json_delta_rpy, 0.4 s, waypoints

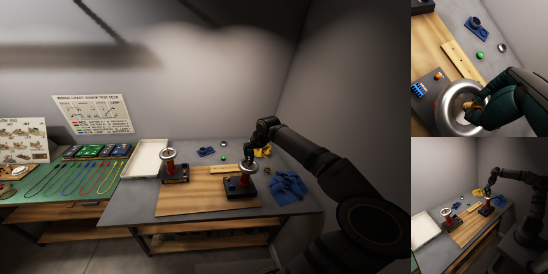R 473 -74 1063, -29 -8 -95, 94 16 -30, 5, tips 13 26 104, 13 51 106, 6 37 56. Base. Head -3 34. Camera 28 153 1511, 82 -5 -56, -6 -100 0

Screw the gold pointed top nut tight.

{"arm": {"position": {"x": -1.4, "y": -2.9, "z": 0.5}, "rotation": {"roll": 4.5, "pitch": 0.7, "yaw": -62.2}, "grip": 0.00, "thumb": {"thumb_x": 2.0, "thumb_y": 10.9, "thumb_z": -3.0}, "index": {"index_x": 1.3, "index_y": -11.9, "index_z": -3.8}, "middle": {"middle_x": 0.0, "middle_y": 1.1, "middle_z": -2.8}}, "head": {"pan": -0.1, "tilt": 0.0}}
